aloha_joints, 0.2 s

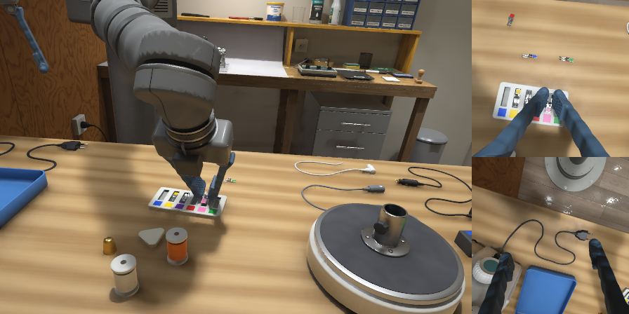R joints 83 -4 -80 81 124 -123 74, 473 136 176, 0 0 -100, -79 62 0, 124. L joints 72 15 90 44 39 129 91, 439 596 31, -47 -15 -87, -31 95 0, 7. Camera 824 841 319, -80 -40 -44, -47 88 5
[1.259, 0.258, 1.578, 0.775, 0.673, 2.253, 1.582, 0.05, 1.447, -0.063, -1.393, 1.408, 2.162, -2.150, 1.286, 1.00]

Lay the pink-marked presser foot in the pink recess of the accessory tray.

[1.251, 0.262, 1.577, 0.768, 0.685, 2.247, 1.589, 0.04, 1.447, -0.063, -1.393, 1.408, 2.162, -2.150, 1.286, 1.00]
